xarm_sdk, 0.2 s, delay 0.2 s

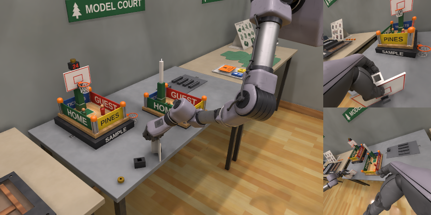R 349 -213 410, -57 67 -48, 82 38 -43, 96, tips 15 -12 123, 26 105 124, 5 106 125, -16 106 122, -40 102 103. L 292 500 93, 32 -13 -94, -39 -92 0, 30, tips 15 -24 124, 22 -69 126, 5 -69 125, -11 -40 64, -27 -38 57. Base. Camera -505 947 753, 75 -45 -49, -51 -86 1
right.set_servo_cartesian([348.9, -212.9, 409.7, -138.5, -49.8, 81.0])
right.set_gripper_position(850)
right.move_thumb(15.1, -12.1, 123.1)
right.move_index(25.9, 105.5, 124.4)
right.move_middle(5.0, 106.4, 125.3)
right.move_ring(-16.1, 106.2, 121.7)
right.move_little(-39.7, 102.0, 103.2)
left.set_servo_cartesian([292.2, 499.8, 93.5, -179.8, -20.2, -22.8])
left.set_gripper_position(266)
left.move_thumb(14.5, -24.4, 124.3)
left.move_index(22.5, -69.4, 125.6)
left.move_middle(5.0, -69.4, 125.4)
left.move_ring(-11.4, -40.1, 63.6)
left.move_little(-27.1, -37.9, 57.0)
base.move(0.0, 0.0, 0.0)

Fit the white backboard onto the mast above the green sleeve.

right.set_servo_cartesian([348.9, -212.5, 409.6, -138.5, -49.9, 81.0])
right.move_thumb(15.0, -12.0, 123.1)
right.move_index(25.9, 105.4, 124.4)
right.move_ring(-16.1, 106.2, 121.8)
left.set_servo_cartesian([319.2, 483.3, 152.9, -181.2, -20.5, -25.6])
left.set_gripper_position(134)
left.move_thumb(16.9, -41.5, 119.7)
left.move_index(21.5, -59.3, 123.5)
left.move_middle(5.0, -60.7, 122.9)
left.move_ring(-11.4, -40.1, 59.7)
left.move_little(-27.2, -37.9, 54.2)
base.move(0.1, -0.1, 0.0)
